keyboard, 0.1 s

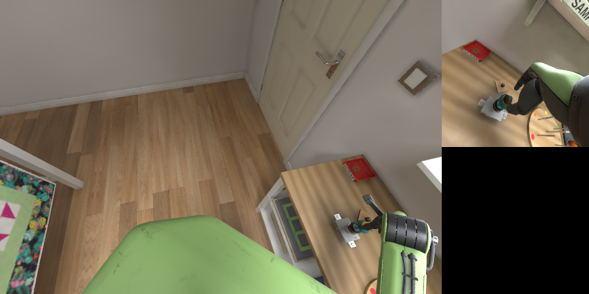R 494 624 81, 0 100 0, 97 0 24, 25, tips 15 19 125, 15 75 126, 6 44 74, -10 40 66. Base. Camera 789, 0 86 51, 100 0 0

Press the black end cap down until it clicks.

> a11 r13 s4 x1
